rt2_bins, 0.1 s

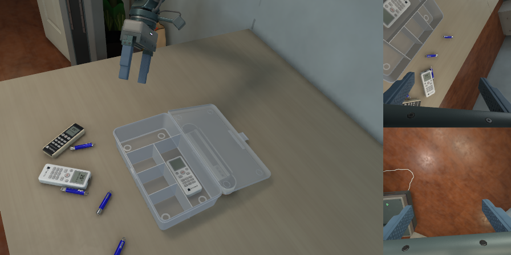R 527 -710 1084, 0 0 -100, 0 -100 0, 110. L 554 516 1078, 67 8 -74, 74 -12 66, 102. Camera 1099 731 1566, -67 -6 -74, -25 96 14

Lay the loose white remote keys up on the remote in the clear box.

0 128 128 128 128 128 128 0 132 124 116 128 127 133 27
